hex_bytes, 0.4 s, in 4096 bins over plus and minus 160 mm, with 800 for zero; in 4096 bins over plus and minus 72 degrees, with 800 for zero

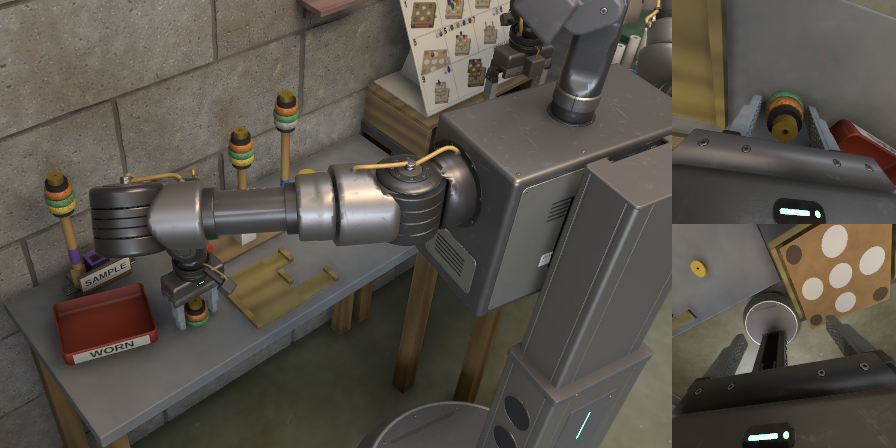R 399 805 1267, 0 100 0, 87 0 49, 110. L -201 1115 943, 0 100 0, -74 0 -67, 61. Base. Camera 1850, 4 68 74, 100 -6 0

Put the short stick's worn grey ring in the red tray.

8008008008008008000007FF80471380080080072B800800800
